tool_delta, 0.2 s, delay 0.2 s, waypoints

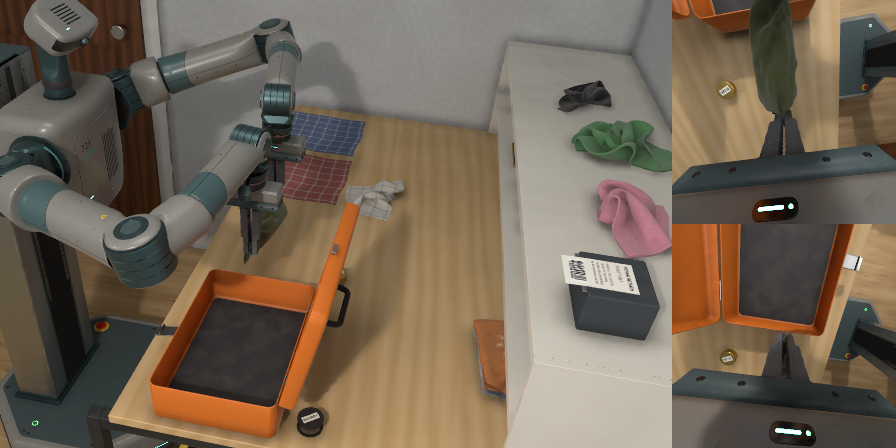R -131 891 1172, 0 100 0, -98 0 18, 8. L -92 884 1373, 0 100 0, -98 0 18, 5. Base. Camera 1068, 4 57 82, 100 -6 0

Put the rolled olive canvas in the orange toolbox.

R500500500500501501499 L500500500500500499495 B500495500
